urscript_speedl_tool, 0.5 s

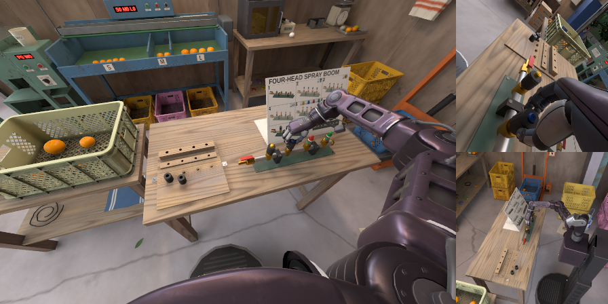R 259 463 410, 0 100 0, -100 0 -2, 22, tips 13 21 104, 20 57 105, 5 56 105, -9 34 53, -18 33 48. Base. Head -9 52. Camera 568, 0 79 61, 100 0 0

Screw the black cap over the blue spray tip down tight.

speedl(in_tool([0.002, -0.001, 0.001, 0.01, 0.00, 1.49]), a=5)
rq_move(231)
set_thumb([-0.001, -0.002, 0.002])
set_index([-0.001, 0.000, 0.002])
set_middle([-0.001, 0.001, 0.001])
set_ring([0.000, 0.000, -0.007])
set_little([0.000, 0.000, -0.006])
set_base([0.000, 0.000, 0.000])
set_head([0.00, 0.00])
